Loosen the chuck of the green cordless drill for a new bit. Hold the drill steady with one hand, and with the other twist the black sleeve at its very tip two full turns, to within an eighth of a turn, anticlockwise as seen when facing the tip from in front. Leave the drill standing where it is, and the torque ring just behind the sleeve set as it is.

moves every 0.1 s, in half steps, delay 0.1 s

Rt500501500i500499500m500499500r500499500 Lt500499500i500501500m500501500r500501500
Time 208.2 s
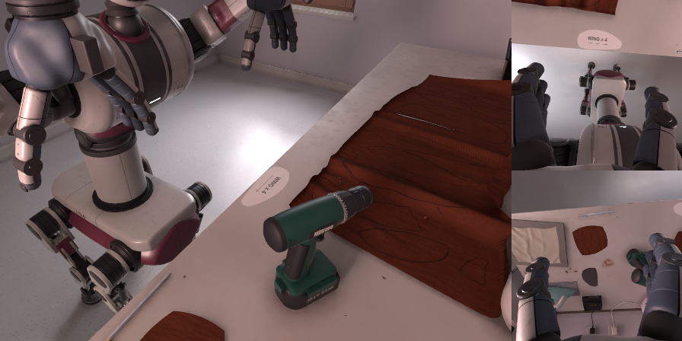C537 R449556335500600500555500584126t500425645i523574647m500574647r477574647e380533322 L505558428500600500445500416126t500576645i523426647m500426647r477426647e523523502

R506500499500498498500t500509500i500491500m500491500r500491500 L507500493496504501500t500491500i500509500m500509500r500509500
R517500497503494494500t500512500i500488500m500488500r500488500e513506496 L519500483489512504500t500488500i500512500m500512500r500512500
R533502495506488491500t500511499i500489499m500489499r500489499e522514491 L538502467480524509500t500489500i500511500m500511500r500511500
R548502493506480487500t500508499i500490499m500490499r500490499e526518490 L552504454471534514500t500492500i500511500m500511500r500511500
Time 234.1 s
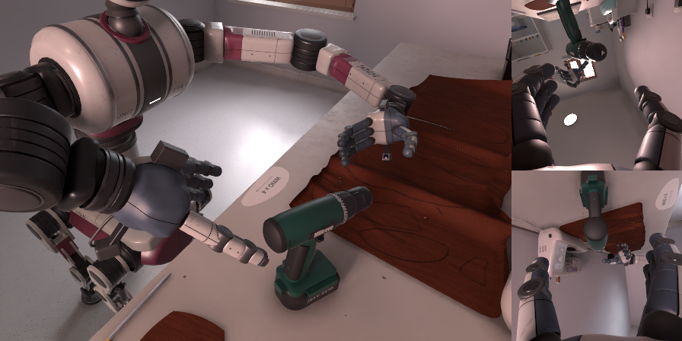C537 R490577327566564538450499587126t500424645i523574647m500574647r477574647e376563313 L558592388453500412583468455105t500562645i523439647m500439647r477439647e539580502

hold
hold
hold
hold
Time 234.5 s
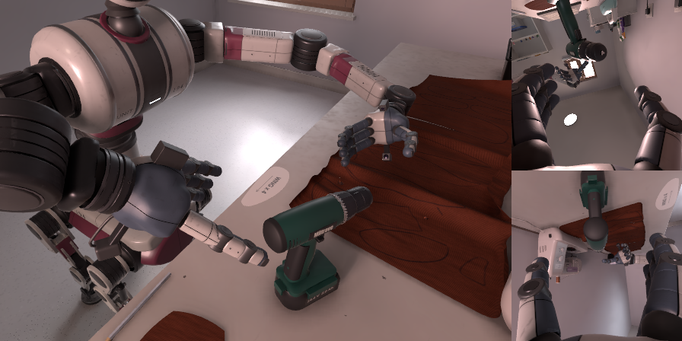C537 R490577327566564538450499587126t500424645i523574647m500574647r477574647e376563313 L558592388453500412583468455105t500562645i523439647m500439647r477439647e539580502

done
